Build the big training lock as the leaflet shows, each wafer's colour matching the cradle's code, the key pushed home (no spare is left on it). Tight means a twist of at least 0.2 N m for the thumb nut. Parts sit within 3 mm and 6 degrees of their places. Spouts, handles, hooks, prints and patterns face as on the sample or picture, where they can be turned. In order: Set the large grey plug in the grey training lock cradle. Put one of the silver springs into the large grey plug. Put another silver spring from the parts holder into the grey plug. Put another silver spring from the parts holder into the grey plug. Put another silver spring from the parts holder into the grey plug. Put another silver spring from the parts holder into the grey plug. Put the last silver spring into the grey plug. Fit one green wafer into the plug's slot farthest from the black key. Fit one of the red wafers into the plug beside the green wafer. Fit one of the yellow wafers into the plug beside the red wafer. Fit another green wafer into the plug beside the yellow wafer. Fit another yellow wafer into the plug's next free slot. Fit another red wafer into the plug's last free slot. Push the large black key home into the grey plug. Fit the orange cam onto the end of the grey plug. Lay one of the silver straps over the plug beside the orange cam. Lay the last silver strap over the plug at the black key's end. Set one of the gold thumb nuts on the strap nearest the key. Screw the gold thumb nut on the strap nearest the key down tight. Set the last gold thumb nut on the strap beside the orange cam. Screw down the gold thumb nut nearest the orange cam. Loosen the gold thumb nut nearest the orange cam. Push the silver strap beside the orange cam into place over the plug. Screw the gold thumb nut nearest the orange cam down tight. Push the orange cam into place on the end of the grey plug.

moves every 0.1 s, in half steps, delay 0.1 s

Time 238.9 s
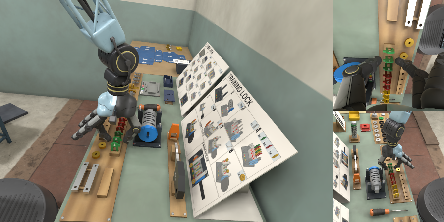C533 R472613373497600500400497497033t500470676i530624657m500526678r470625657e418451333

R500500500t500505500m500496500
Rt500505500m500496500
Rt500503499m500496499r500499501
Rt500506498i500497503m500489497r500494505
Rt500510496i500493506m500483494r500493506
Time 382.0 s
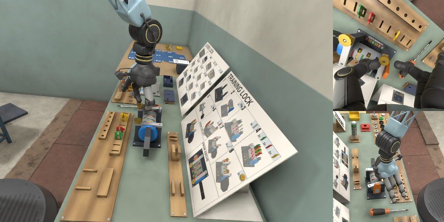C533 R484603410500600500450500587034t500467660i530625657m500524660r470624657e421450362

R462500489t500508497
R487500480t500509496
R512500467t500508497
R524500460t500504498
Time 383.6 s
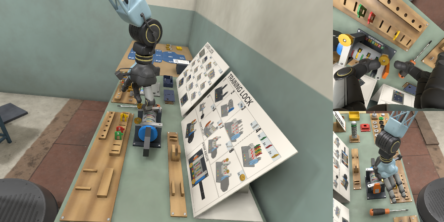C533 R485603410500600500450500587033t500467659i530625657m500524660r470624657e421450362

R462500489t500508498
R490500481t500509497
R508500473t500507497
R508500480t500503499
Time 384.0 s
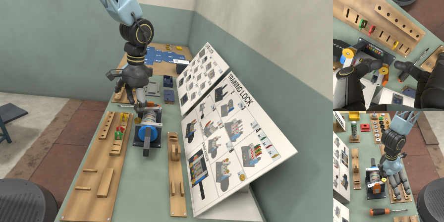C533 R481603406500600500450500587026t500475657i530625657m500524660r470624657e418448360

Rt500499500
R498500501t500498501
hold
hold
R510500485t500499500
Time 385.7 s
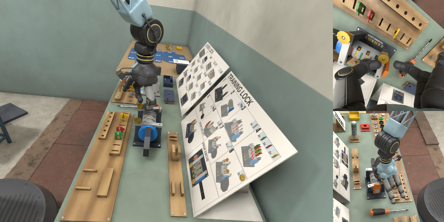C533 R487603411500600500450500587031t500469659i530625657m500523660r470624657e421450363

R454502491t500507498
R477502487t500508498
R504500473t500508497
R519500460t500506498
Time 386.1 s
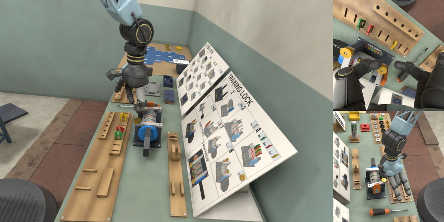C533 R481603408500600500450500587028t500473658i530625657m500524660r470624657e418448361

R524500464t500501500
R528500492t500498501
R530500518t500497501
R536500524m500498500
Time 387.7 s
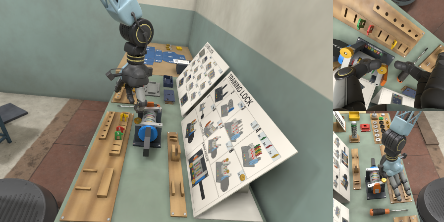C533 R481603408500600500450500587028t500473658i530625657m500524660r470624657e418448361

R526500464t500501500
R525500491t500498501
R528500519
R536500526m500498500
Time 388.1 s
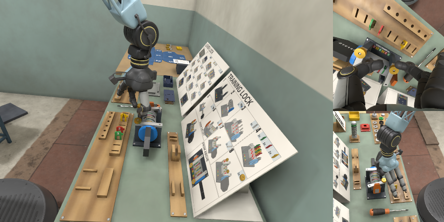C533 R485603403499600500450500587030t500475657i530625657m500528660r470624657e421450359

R540500520m500495499
R521500518m500493498
R496500527m500493498
R482498534m500495498
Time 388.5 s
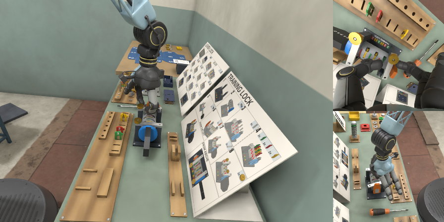C533 R491603408499600500450500587028t500474658i530625657m500525660r470624657e423453362

R478498530m500499500
R474500507m500501501
R466502487m500502501
R455502483t500504499
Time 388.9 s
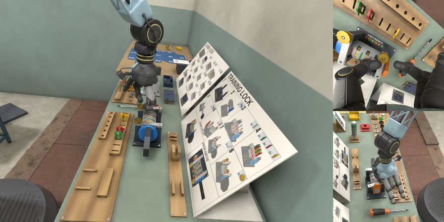C533 R487603411500600500450500587031t500469659i530625657m500523660r470624657e421450363

R454502491t500507498
R477500487t500508497
R504500473t500508497
R519500460t500506498
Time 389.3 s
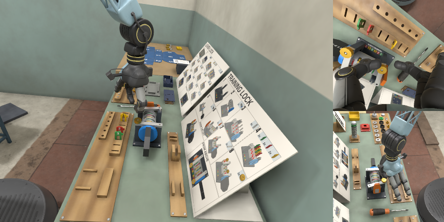C533 R481603408500600500450500587028t500473658i530625657m500524660r470624657e418448361

R524500464t500501500
R527500490t500498501
R529500516
R536500524
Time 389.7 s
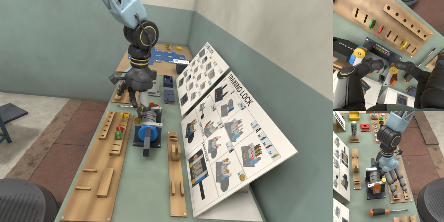C533 R486603404499600500450500586031t500474658i530625657m500529662r470624657e421450359

R540500520m500495498
R522500520m500493497
R497500529m500492497
R482500534
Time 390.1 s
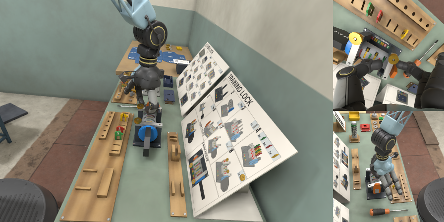C533 R491603408499600500450500587028t500474658i530625657m500525660r470624657e423453362

R477500528m500500501
R473500505
R467500488m500502501
R456502485
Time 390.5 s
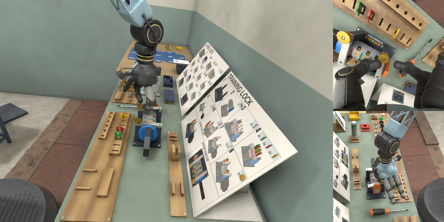C533 R487603411500600500450500587031t500469659i530625657m500523660r470624657e421450363

R454502491t500507498
R476500485t500508497
R503500471t500508497
R519500460t500506498
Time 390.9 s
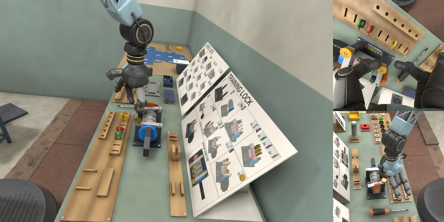C533 R481603408500600500450500587028t500473658i530625657m500524660r470624657e418448361

R525500466t500501500
R528500492t500498501
R529500516
R536500524
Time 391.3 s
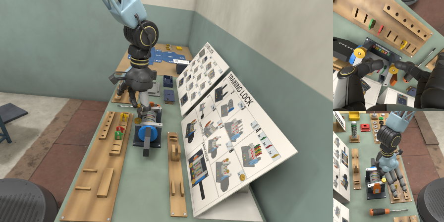C533 R485603403499600500450500587030t500475658i530625657m500528661r470624657e421450359

R540500520m500495498
R522500520m500493498
R497500529m500492497
R482498534
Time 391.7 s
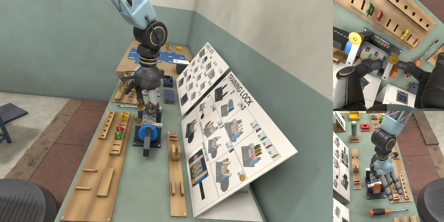C533 R491603408499600500450500587028t500473658i530625657m500525660r470624657e423453362

R478498527m500499500
R482500496m500502501
R484500470
R488496473t500503499
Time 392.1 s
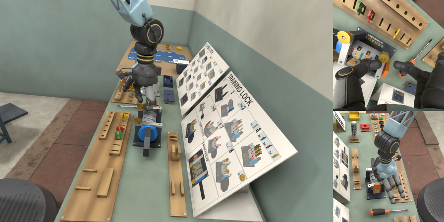C533 R487603410500600500450500587029t500471659i530625657m500523660r470624657e421451362

R496488488
R499490498t500501499
hold
hold
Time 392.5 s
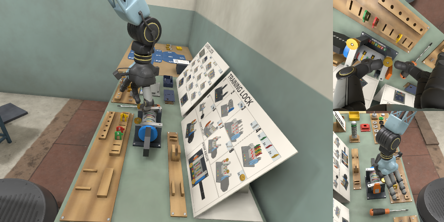C533 R486601408500600500450500587027t500474658i530625657m500524660r470624657e420449361

hold
Rt500501500m500498500
Rt500504500m500495500
hold
Rt500504500m500495500
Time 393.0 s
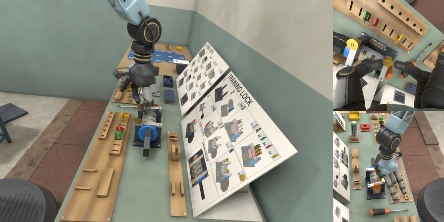C533 R486601408500600500450500587023t500475658i530625657m500521660r470624657e420449361

Rt500503500m500495500
Rt500498500m500495500
Rt500503498i500497502m500493496r500498502
R500502500t500507496i500493506m500488493r500494505
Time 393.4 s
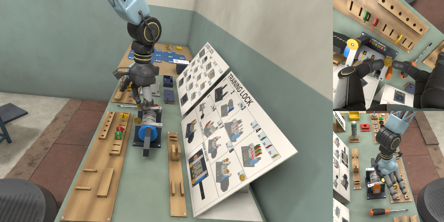C533 R486601408500600500450500587018t500476658i530624658m500518660r470624657e420449361

Rt500506497i500493506m500492495r500493506
Rt500507497i500492506m500489495r500492506
R500500500500502500500t500508497i500492506r500492506
R500500500502514499500i500493505m500488494r500492506
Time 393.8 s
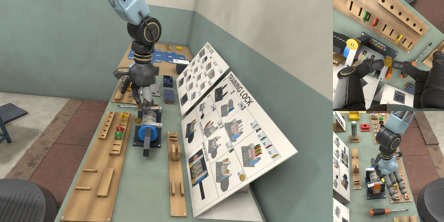C533 R486601408500600500451500587018t500477658i530614665m500518660r470615664e420449361

R500502500502528499500t500509496i500493505m500487493r500493505
R500502500500534500500m500486493r500494504
R500502500500534500500t500509495i500496502m500485492
R500502500500534500500t500510495i500497502m500484492r500496502
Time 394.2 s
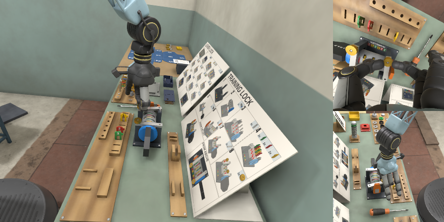C533 R486601408501600500475500597018t500477658i530607670m500518660r470607670e419448364

R500502500500534500500i500497502r500496502
R500500500500536500500t500511495i500496502m500483491r500496502
R500500500500536500500
R500502500500534500500t500512494i500497501m500481490r500497502
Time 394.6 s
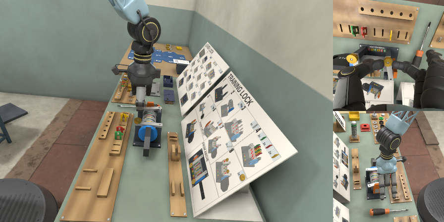C533 R487601408500600500499500600018t500477658i530603672m500518660r470603672e418447368

R500502500500534500500i500497501m500480489r500497502
R500502500500534500500i500497502r500496502
R500502500500534500500t500513493i500497502m500479488r500496502
R500502500500534500500
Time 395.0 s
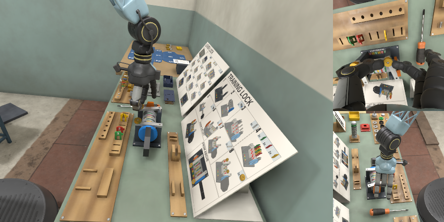C533 R487601408500600500524500597018t500477658i530600674m500518660r470599674e417447371

R500502500500532500500t500514492i500497501m500478487r500497501
R500502500500518500500i500497501r500497501
R500502500502506499500
Ri500498501r500498501
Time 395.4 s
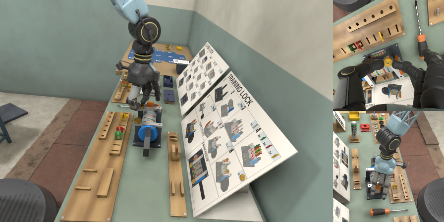C533 R487601408501600500539500592018t500477658i530596675m500518660r470596675e416447373

hold
Rt500511495m500483491
Rt500504498i500501500m500494497r500501500
Rt500499500m500500501
Rm500501500
Rt500499500
Rt500498500m500502500
R500500500t500496500m500504500
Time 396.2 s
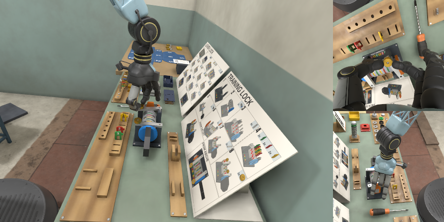C533 R487601408501600500539499592020t500476658i530597676m500519660r470596676e416447373

Rt500495500i500509495m500507500r500509495
Rt500497500i500516491m500505500r500517490
Rt500499500i500520487r500517490
R500500500500494500500i500516489r500516489
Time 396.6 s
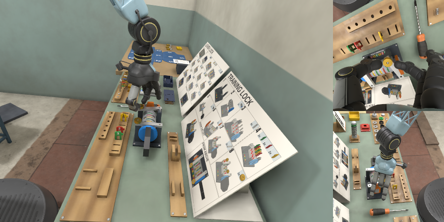C533 R487601408501600500539499592029t500472658i530611668m500525660r470610668e416447373

R500500500498466501500t500501500i500513490r500513490
R499500498498436501500r500510492
R499500498500422500500i500505496
R499500498500420500500
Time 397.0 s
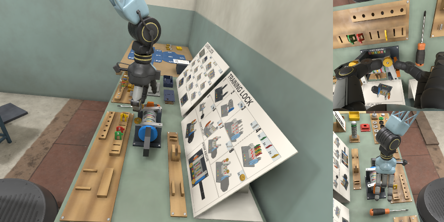C533 R487601408500600500499500600029t500473658i530624658m500525660r470623658e418448368

R500506500500420500500i500501499
R502512499500426500500r500501499
R504510486500456500500
R509504479500486500500
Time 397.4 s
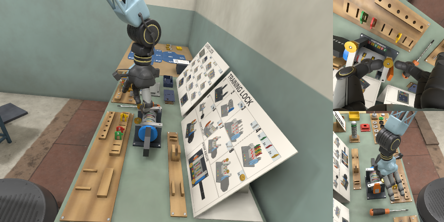C533 R487603407500600500451500587029t500473658i530624657m500526661r470624657e421450361

R522500490
R530500502m500496499
R518500517m500493498
R497500529m500492497
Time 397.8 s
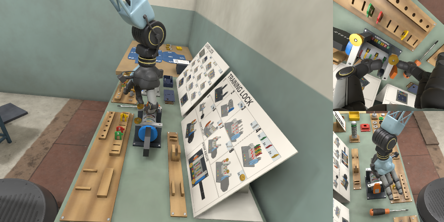C533 R491603408500600500450500587029t500473658i530624657m500525660r470625657e423452361

R484500534m500495498
R478500527m500499500
R473500505m500502501
R467500488m500502501
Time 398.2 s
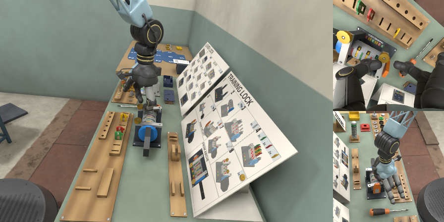C533 R488603412501600500450501587030t500470659i530624657m500523660r470625657e422451364

R456502485t500504499
R454502491t500506498
R475502486t500508498
R501500472t500509497
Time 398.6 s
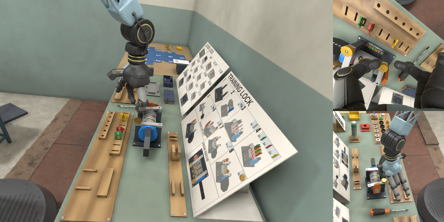C533 R480603409501600500450500587030t500472658i530624657m500524660r470625657e418448362

R521500459
R526500464t500501500
R526500493t500498501
R528500519
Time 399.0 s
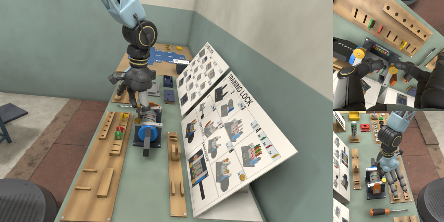C533 R485603402500600500450500587028t500475657i530624657m500526661r470625657e420449358

R538500525
R540500520m500494498
R521500518t500499500
R497500529m500492497
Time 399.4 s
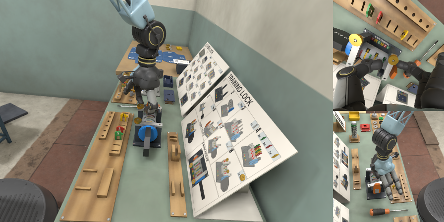C533 R491603407500600500450500587029t500474658i530624657m500526661r470625657e423452361

R482500534
R478498530m500499500
R473500505m500502501
R466502487
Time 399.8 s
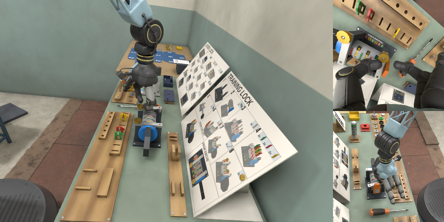C533 R488603412501600500450501587030t500470659i530624657m500523659r470625657e421451364

R455502483t500504499
R453502489t500506498
R476502485t500508498
R503502471t500508497
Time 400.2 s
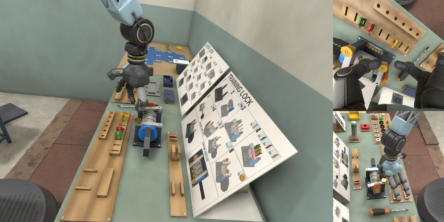C533 R481603408501600500450500587030t500471658i530624657m500524660r470625657e418447362

R519502460t500506498
R523500467t500501500
R523498506t500498501
R518498538
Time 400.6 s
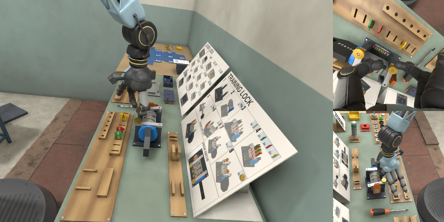C533 R485603403500600500450500587027t500475657i530624657m500525660r470625657e420449359

R514492538
R505490513
R500490500
hold
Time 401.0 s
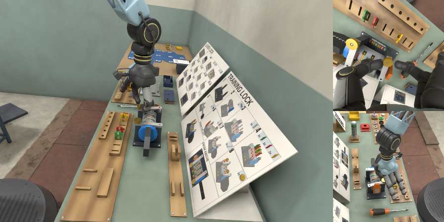C533 R487601408500600500450500587028t500474658i530624657m500525660r470625657e420449361

hold
hold
Rt500502500m500498500
Rt500505500m500495500
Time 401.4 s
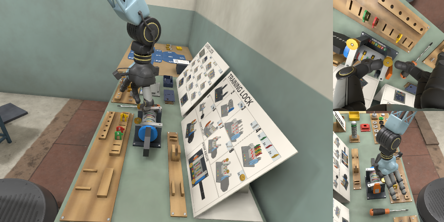C533 R486601408500600500450500587028t500474658i530624657m500525660r470625657e420449361

Rm500495500
Rt500504500m500495500
Rt500498500m500495500
Rm500495500
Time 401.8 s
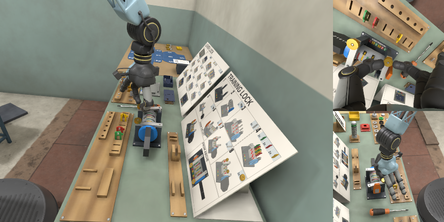C533 R487601408500600500450500587019t500477658i530624657m500519661r470625657e420449361

R500500500t500502499i500499501m500496498r500499501
Ri500496503m500496497r500496504
Rt500505498i500494505m500495497r500494505
Ri500494505r500494505
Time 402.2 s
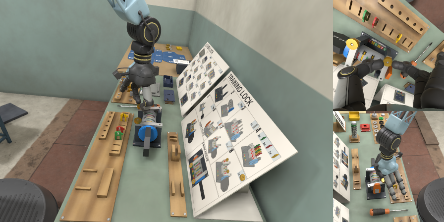C533 R486601408500600500450500587018t500477658i530621660m500518660r470622660e420449361

Ri500496504m500494497r500497502
Ri500496503m500493497r500496503
R499500498500502500500t500505498m500492497r500496503
R500500500500514500500i500499501r500495504
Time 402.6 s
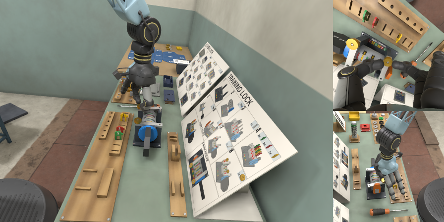C533 R486601408500600500451500587018t500477658i530615665m500518660r470616664e420449361

R500500500500528500500t500506497i500496502m500491496r500496503
R500500500500534500500m500490495r500496503
R500500500500534500500t500507497i500498501m500489495r500497502
R500500500500534500500i500497502m500488495r500497502
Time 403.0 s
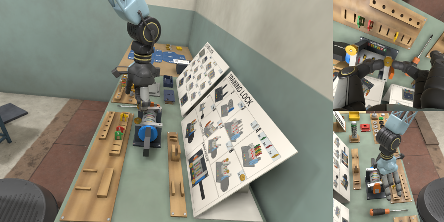C533 R486601408500600500472500596017t500477658i530612667m500518660r470612667e419448364

R502500499500534500500t500508496i500497503m500488494r500497502
R502500499500534500500t500508496i500495503m500487494r500497502
R502500499500534500500t500509495i500496502m500486493r500497502
R500500500500534500500
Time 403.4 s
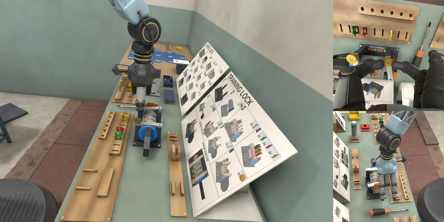C533 R487601408500600500498500600016t500478658i530607670m500517660r470609669e418448368

R500500500500534500500t500510495i500498501m500485493r500497501
R500500500500536500500i500497502m500484492r500497501
R500500500500534500500t500511494r500496502
R500500500500526500500i500497502m500483491r500497502
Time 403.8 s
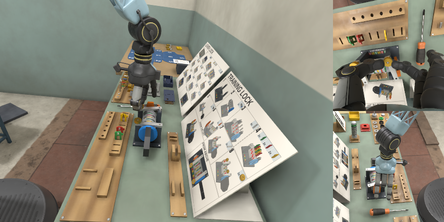C533 R487601408500600500523500597016t500478658i530604671m500517660r470605671e417447371

R500500500500516500500t500512493i500497502m500482490r500496502
R500500500500512500500
R500500500500498500500i500497502m500481489r500497502
Rt500513493i500496502m500480489r500497502
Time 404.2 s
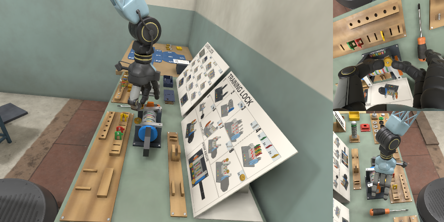C533 R487601408500600500529500596016t500478658i530601673m500517660r470601673e417447372

hold
Rt500514492i500497501m500479488r500497501
Ri500497501r500497501
Rt500511494m500483491
Rt500504498i500501500m500494497r500501500
Rt500499500i500502499m500501500r500502499
hold
Rt500498500
Rm500502500
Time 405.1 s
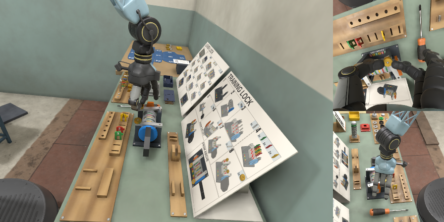C533 R487601408500600500528500596018t500477658i530598675m500518660r470598674e417447372

Rt500496500i500508496m500505500r500508496
Rt500498500i500516491r500514492
Ri500519488r500516490
Ri500516489r500515489
R500498500i500511491r500512491
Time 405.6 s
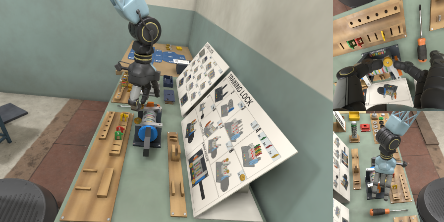C533 R487601408500600500528500596025t500475658i530617663m500523660r470614665e417447372

R500488500t500501500i500507494r500508494
R499472498t500499500m500501500r500505496
R501450497500494500500t500496500i500503498m500505500r500503497
R502432492500486500500t500492500m500508500
